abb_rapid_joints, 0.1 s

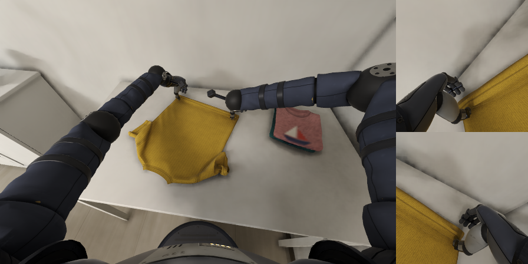R joints 98 27 -123 92 48 -70 112, 641 -176 34, 13 -6 -99, 87 -47 14, 40, tips 15 20 125, 21 74 125, 4 74 125, -12 74 121, -27 76 109. L joints 70 9 -59 36 64 -44 -10, 785 89 33, 13 -7 -99, -87 47 -14, 40, tips 15 -19 124, 21 -74 125, 4 -74 125, -12 -74 122, -27 -76 110. Torso joints 612. Base. Head 0 52. Camera 126 0 537, 62 0 -78, 0 -100 0
T_ROB_R: MoveAbsJ [97.5,26.6,-122.6,91.9,47.5,-69.7,111.8], vmax, fine, tool0;
T_ROB_R: g_MoveTo 39.8;
T_ROB_R: Set_thumb [15.2,19.5,124.6];
T_ROB_R: Set_index [20.9,74.4,125.2];
T_ROB_R: Set_middle [4.0,74.2,125.4];
T_ROB_R: Set_ring [-12.1,74.2,121.3];
T_ROB_R: Set_little [-27.4,76.5,108.9];
T_ROB_L: MoveAbsJ [69.9,9.5,-59.4,36.1,63.6,-44.0,-9.7], vmax, fine, tool0;
T_ROB_L: g_MoveTo 40.0;
T_ROB_L: Set_thumb [15.0,-19.4,124.3];
T_ROB_L: Set_index [20.8,-74.4,125.3];
T_ROB_L: Set_middle [3.7,-74.4,125.1];
T_ROB_L: Set_ring [-12.0,-74.2,122.0];
T_ROB_L: Set_little [-27.2,-76.4,109.5];
Set_torso [612.2];
Set_base [0.0,0.0,0.0];
Set_head [0.0,51.6];

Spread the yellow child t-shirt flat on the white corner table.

T_ROB_R: MoveAbsJ [97.9,26.7,-122.3,92.1,47.9,-69.9,111.3], vmax, fine, tool0;
T_ROB_R: g_MoveTo 39.6;
T_ROB_R: Set_thumb [15.0,19.6,124.6];
T_ROB_R: Set_index [20.9,74.7,125.3];
T_ROB_R: Set_middle [3.9,74.4,125.5];
T_ROB_R: Set_ring [-12.7,74.9,121.9];
T_ROB_R: Set_little [-27.8,76.2,109.1];
T_ROB_L: MoveAbsJ [70.0,10.0,-59.5,37.3,63.2,-44.6,-8.8], vmax, fine, tool0;
T_ROB_L: g_MoveTo 39.9;
T_ROB_L: Set_thumb [14.9,-18.7,124.4];
T_ROB_L: Set_index [20.6,-75.2,124.9];
T_ROB_L: Set_middle [4.4,-74.4,124.8];
T_ROB_L: Set_ring [-12.4,-74.0,121.8];
T_ROB_L: Set_little [-27.2,-76.6,109.5];
